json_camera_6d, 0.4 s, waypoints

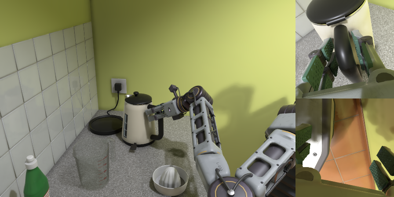R 880 750 1443, -3 87 49, 66 -35 66, 112. L 27 61 1070, -69 26 68, 63 -27 73, 37. Camera 1536, 0 -92 -38
{"right": {"position": [0.880, 0.750, 1.443], "rotation": [-0.748, -0.343, 0.568, 0.662, -0.347, 0.664], "gripper": 0.112}, "left": {"position": [0.027, 0.061, 1.070], "rotation": [-0.372, -0.928, -0.023, 0.625, -0.268, 0.733], "gripper": 0.037}}

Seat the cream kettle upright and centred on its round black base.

{"right": {"position": [0.880, 0.750, 1.443], "rotation": [-0.748, -0.344, 0.567, 0.662, -0.347, 0.664], "gripper": 0.112}, "left": {"position": [0.020, 0.057, 1.074], "rotation": [-0.079, -0.947, -0.311, 0.632, -0.289, 0.719], "gripper": 0.037}}
